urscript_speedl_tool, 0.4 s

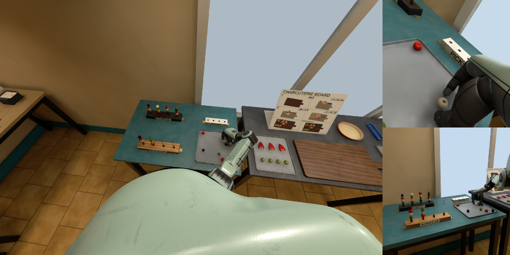R 249 901 490, -13 99 -3, -27 0 96, 19, tips 19 30 148, 20 83 150, 8 52 90, -13 48 79. Base. Camera 927, 0 83 56, 100 0 0

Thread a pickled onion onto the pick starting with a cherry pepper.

speedl(in_tool([-0.001, 0.000, 0.003, 0.00, 0.00, 0.00]), a=5)
rq_move(251)
set_thumb([0.000, 0.031, 0.000])
set_index([0.003, -0.026, 0.000])
set_middle([0.000, 0.000, 0.000])
set_ring([0.000, 0.000, 0.000])
set_base([0.000, 0.000, 0.000])
